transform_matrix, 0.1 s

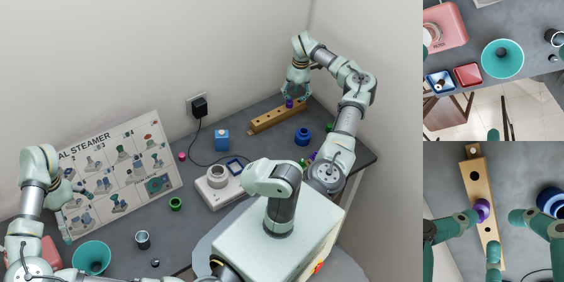R 424 -645 131, -1 0 -100, -58 81 1, 38, tips 0 -27 147, 23 13 147, -23 14 147. L 515 286 284, 0 0 -100, 0 -100 0, 142, tips 0 82 147, 71 -41 147, -71 -41 147. Base. Camera -239 459 1378, 45 -45 -77, -72 -70 -2
right matrix: -0.814 -0.581 -0.006 0.424 -0.581 0.814 0.004 -0.645 0.002 0.007 -1.000 0.131; gripper: 0.038; thumb: 0.000 -0.027 0.147; index: 0.023 0.013 0.147; middle: -0.023 0.014 0.147
left matrix: 1.000 0.000 -0.001 0.515 0.000 -1.000 0.001 0.286 -0.001 -0.001 -1.000 0.284; gripper: 0.142; thumb: 0.000 0.082 0.147; index: 0.071 -0.041 0.147; middle: -0.071 -0.041 0.147
base: 0.000 0.000 0.000

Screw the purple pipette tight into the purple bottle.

right matrix: -0.717 -0.697 -0.003 0.445 -0.697 0.717 -0.002 -0.647 0.004 0.000 -1.000 0.101; index: 0.024 0.013 0.147
left matrix: 1.000 0.001 -0.002 0.515 0.001 -1.000 0.001 0.286 -0.002 -0.001 -1.000 0.284
